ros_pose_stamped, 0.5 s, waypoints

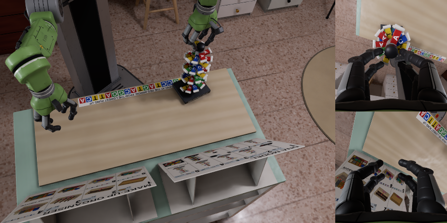R 412 -439 263, 5 0 -100, -3 100 0, 33, tips 19 -24 146, 18 24 147, -18 24 147, -18 -24 146. L 518 86 292, 0 0 -100, -24 -97 0, 35, tips 18 26 147, 18 -25 146, -18 -25 146, -18 25 146. Base. Camera 907 -552 1063, -30 40 -87, 73 69 6
right_pose: {position: {x: 0.4121, y: -0.4395, z: 0.2627}, orientation: {x: -0.015, y: 1.000, z: 0.001, w: 0.023}}
right_gripper: {position: 0.0327}
right_thumb: {thumb_x: 0.0189, thumb_y: -0.0244, thumb_z: 0.1462}
right_index: {index_x: 0.0184, index_y: 0.0242, index_z: 0.1465}
right_middle: {middle_x: -0.0184, middle_y: 0.0241, middle_z: 0.1467}
right_ring: {ring_x: -0.0184, ring_y: -0.0238, ring_z: 0.1463}
left_pose: {position: {x: 0.5180, y: 0.0858, z: 0.2922}, orientation: {x: 0.993, y: -0.119, z: -0.001, w: 0.001}}
left_gripper: {position: 0.0349}
left_thumb: {thumb_x: 0.0179, thumb_y: 0.0255, thumb_z: 0.1466}
left_index: {index_x: 0.0184, index_y: -0.0254, index_z: 0.1463}
left_middle: {middle_x: -0.0184, middle_y: -0.0248, middle_z: 0.1464}
left_ring: {ring_x: -0.0184, ring_y: 0.0248, ring_z: 0.1465}
base: {forward: 0.0000, left: 0.0000, turn_left: 0.000}

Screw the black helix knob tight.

right_pose: {position: {x: 0.4126, y: -0.4399, z: 0.2625}, orientation: {x: -0.015, y: 1.000, z: 0.002, w: 0.023}}
right_gripper: {position: 0.0318}
right_thumb: {thumb_x: 0.0189, thumb_y: -0.0245, thumb_z: 0.1462}
right_index: {index_x: 0.0184, index_y: 0.0234, index_z: 0.1458}
right_middle: {middle_x: -0.0184, middle_y: 0.0241, middle_z: 0.1466}
right_ring: {ring_x: -0.0184, ring_y: -0.0243, ring_z: 0.1462}
left_pose: {position: {x: 0.5233, y: 0.0684, z: 0.2918}, orientation: {x: 0.913, y: 0.408, z: -0.001, w: 0.000}}
left_gripper: {position: 0.0351}
left_thumb: {thumb_x: 0.0179, thumb_y: 0.0251, thumb_z: 0.1464}
left_index: {index_x: 0.0184, index_y: -0.0252, index_z: 0.1461}
left_middle: {middle_x: -0.0184, middle_y: -0.0249, middle_z: 0.1463}
left_ring: {ring_x: -0.0184, ring_y: 0.0240, ring_z: 0.1464}
base: {forward: 0.0000, left: -0.0001, turn_left: 0.000}
